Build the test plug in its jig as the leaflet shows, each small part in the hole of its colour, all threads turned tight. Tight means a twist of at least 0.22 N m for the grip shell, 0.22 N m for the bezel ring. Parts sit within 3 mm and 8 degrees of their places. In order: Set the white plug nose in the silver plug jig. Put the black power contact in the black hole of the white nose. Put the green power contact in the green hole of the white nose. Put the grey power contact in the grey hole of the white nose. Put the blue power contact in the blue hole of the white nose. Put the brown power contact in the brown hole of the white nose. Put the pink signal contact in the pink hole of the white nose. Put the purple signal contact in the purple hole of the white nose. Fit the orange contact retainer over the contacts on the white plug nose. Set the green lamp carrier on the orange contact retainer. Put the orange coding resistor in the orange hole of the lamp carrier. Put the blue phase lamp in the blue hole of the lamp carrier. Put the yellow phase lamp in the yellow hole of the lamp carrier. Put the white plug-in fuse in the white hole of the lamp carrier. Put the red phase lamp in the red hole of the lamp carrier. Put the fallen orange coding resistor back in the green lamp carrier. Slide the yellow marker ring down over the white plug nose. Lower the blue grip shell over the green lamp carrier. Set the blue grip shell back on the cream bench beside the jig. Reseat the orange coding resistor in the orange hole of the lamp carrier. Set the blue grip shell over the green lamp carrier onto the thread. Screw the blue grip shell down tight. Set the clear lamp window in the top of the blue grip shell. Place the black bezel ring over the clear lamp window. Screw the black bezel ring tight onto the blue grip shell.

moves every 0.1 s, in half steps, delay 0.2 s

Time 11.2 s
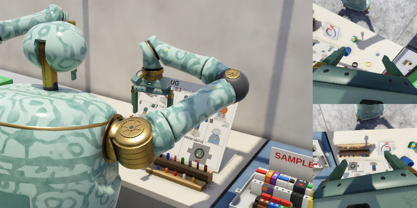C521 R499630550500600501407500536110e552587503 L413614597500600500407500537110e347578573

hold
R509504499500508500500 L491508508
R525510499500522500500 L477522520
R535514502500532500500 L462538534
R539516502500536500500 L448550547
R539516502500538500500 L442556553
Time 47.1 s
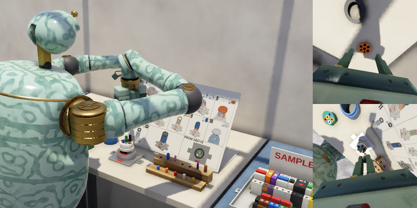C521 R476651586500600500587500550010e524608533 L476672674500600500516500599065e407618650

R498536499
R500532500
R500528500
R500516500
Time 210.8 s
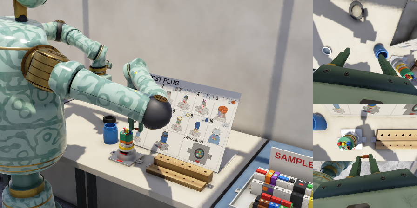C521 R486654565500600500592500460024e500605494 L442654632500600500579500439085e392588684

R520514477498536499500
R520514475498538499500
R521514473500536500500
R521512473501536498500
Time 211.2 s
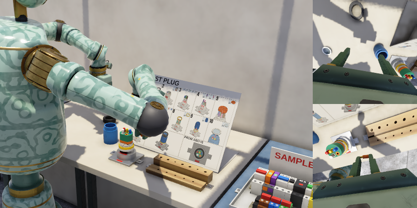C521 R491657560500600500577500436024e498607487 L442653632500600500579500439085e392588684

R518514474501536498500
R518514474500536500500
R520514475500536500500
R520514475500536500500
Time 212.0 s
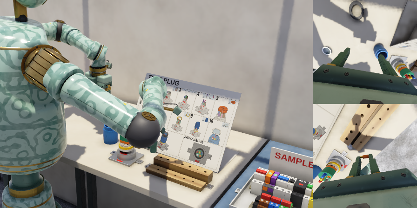C521 R500664548500600500531500405024e492609475 L442653632500600500579500439085e392588684

R520512475500536500500e485508481
R521512473500536500500
R520514475498536499500
R520514475498536499500
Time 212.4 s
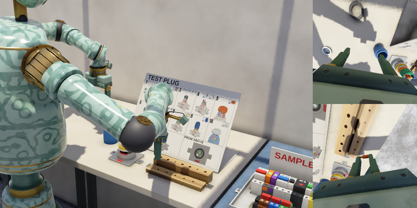C521 R505667542500600500502500400024e488610471 L442654632500600500579500439085e392588684

R520514475500536500500
R520518475500536500500
R520522475500536500500
R515532479500528500500
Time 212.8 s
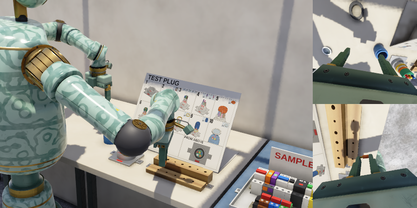C521 R510670537500600500474500403024e486611468 L442653632500600500579500439085e392588684

R510542486500520500500
R506546494501510498500
R501546498
R498542499
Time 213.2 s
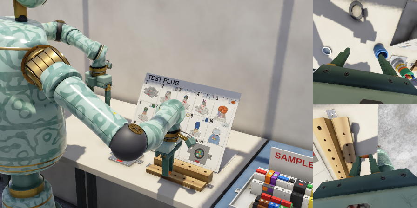C521 R513678533500600500456500410024e484614467 L442653632500600500579500439085e392588684

R500534500
R500518500500500500500
hold
hold
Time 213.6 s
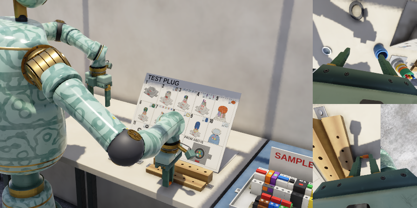C521 R513687532500600500456500410024e483618468 L442653632500600500579500439085e392588684

hold
R500504500
R500508500
hold
hold
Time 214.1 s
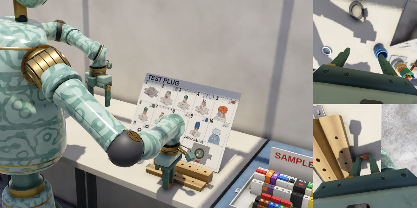C521 R513688532500600500456500410024e482618469 L442654632500600500579500439085e392588684

hold
R500502500
hold
R498502499
hold
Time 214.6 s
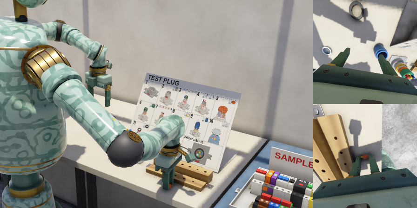C521 R513689532500600500456500410024e482618469 L442654632500600500579500439085e392588684

hold
R500502500
R500504500
hold
hold
R500504500500500500514
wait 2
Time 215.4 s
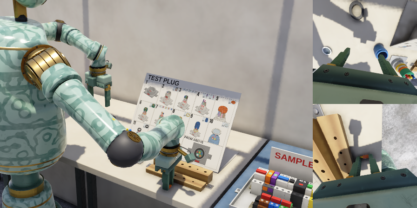C521 R513689532500600500456500410025e482618469 L442653632500600500579500439085e392588684

hold
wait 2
R498486499
R498468499
R500450500
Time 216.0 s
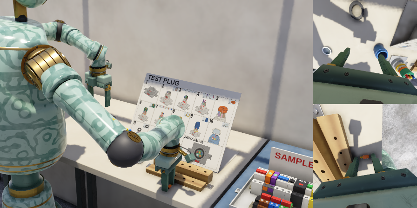C521 R513688532500600500456500410038e483618469 L442654632500600500579500439085e392588684

R500440500500498500500
R500446500505490497500
R500460500508480494497
R499474498511472493500
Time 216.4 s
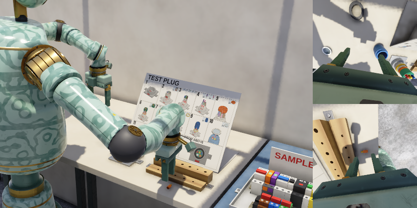C521 R513677533501600502459502409038e484612466 L442654632500600500579500439085e392588684

R501484498511468491497
R500492500512466489500
R500494500512466489497
R501496498510468488500
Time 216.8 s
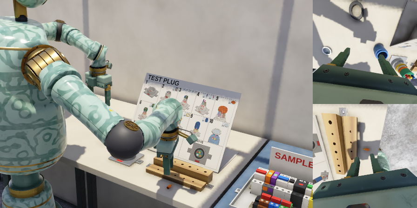C521 R513673532507599511482512402032e482607461 L442653632500600500579500439085e392588684

R500498500510468486497
R500498500509468486500
R501498498509468484500
R502498499509470484500
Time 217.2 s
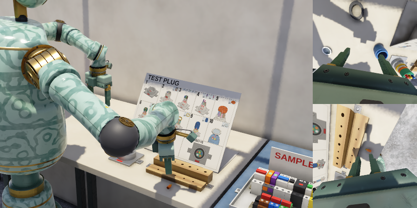C521 R514672532513597520509519402026e479603456 L442653632500600500579500439085e392588684

R500496500509470484500
R500496500507470483500
R501498498505470483500
R501498498506470481500
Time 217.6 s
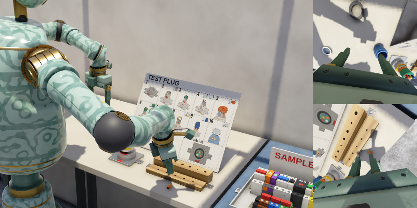C521 R514671532519594530534522409026e477598452 L442653632500600500579500439085e392588684

R501496498506470479500
R501496498506470479500
R500498500506470479500
R500498500505470478500
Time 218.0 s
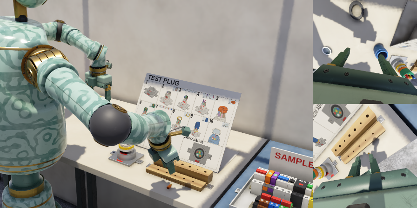C521 R514671532525589539558519421026e476592449 L442653632500600500579500439085e392588684

R501498498503472478500
R501502498503474478500
R501508498505474476500
R502518501505478478500
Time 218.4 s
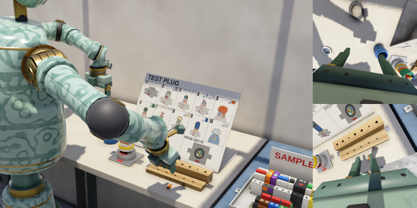C521 R514671532529583547576509436026e475588448 L442653632500600500579500439085e392588684

R501528498501482482500
R501534498501490490500
R500538500
R499534502
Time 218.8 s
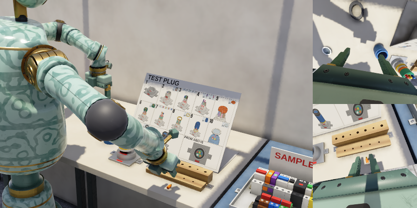C521 R514677531533578554585500448026e474591448 L442653632500600500579500439085e392588684

R500526500
R498514499
hold
hold
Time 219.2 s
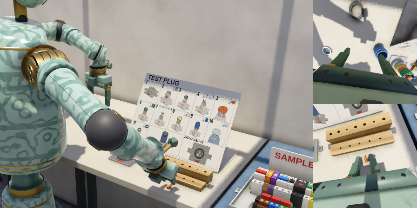C521 R514683532533578554585500448026e474596449 L442653632500600500579500439085e392588684

hold
hold
R501512498500498500500
R502524499
R502526501
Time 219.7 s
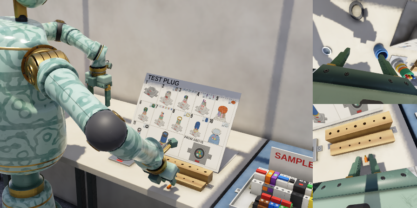C521 R514684531532578554585500448026e474597449 L442653632500600500579500439085e392588684

R499520502
R498512499
hold
hold
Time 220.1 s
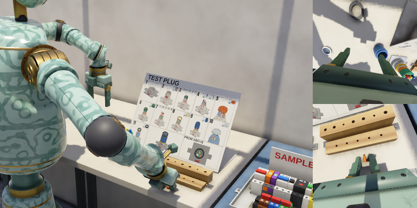C521 R515687532533577554586500448026e473600450 L442653632501600500579500439085e392588684

hold
R498502499
R499498498499500502482
L500498500
hold
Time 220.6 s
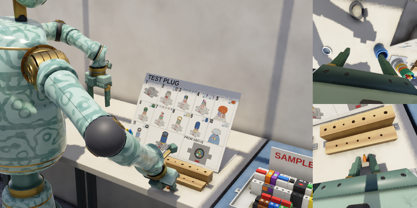C521 R515687532533578554586500448025e473600450 L442654632500600500579500439085e392588684

hold
hold
R500498500500500500497
hold
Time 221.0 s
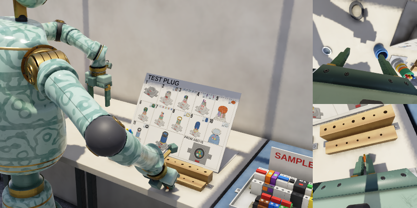C521 R514687531532578554586500448008e473600450 L442653632500600500579500439085e392588684

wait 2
R500466500
R498430499
R496410499
R498404501
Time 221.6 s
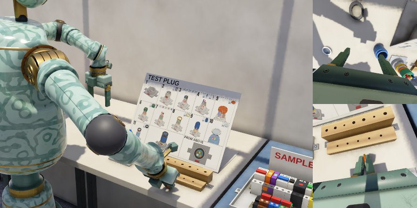C521 R515682531532578554586500448008e474593448 L442653632500600500579500439085e392588684

R499422504504506507500
R498454506509514517500
R498476508511518524500
R498486508513520527500
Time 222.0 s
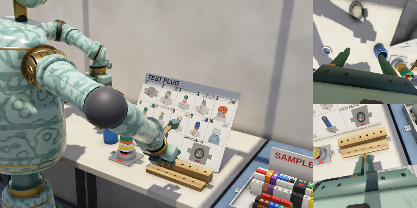C521 R514664532531578554583505445008e474579447 L442653632500600500579500439085e392588684

R497492510513522527500
R499494510513522527500
R499498510512522529500
R497500510510522528500
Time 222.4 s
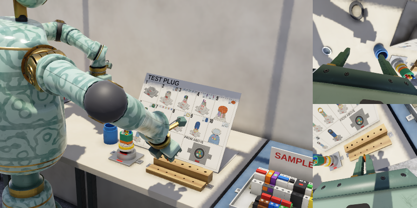C521 R514661534524578557570526434008e474579447 L442653632500600500579500439085e392588684

R497498510510522528500
R498498508510522528500
R498498508508522528500
R499498510508522528500
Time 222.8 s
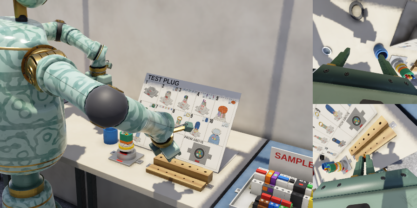C521 R514661536517578560550545426008e475582448 L442653632500600500579500439085e392588684

R499500510508522530500
R497500510508522530500
R498498508506522529500
R500498508506522529500
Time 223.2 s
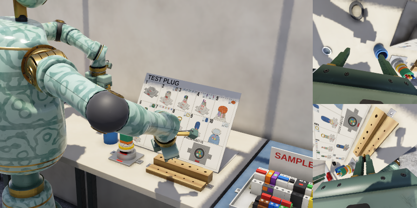C521 R514661538510578562525559423008e475586448 L442653632500600500579500439085e392588684

R499498510506520529500
R497498510506520529500
R498498508503522530500
R500498508503522530500
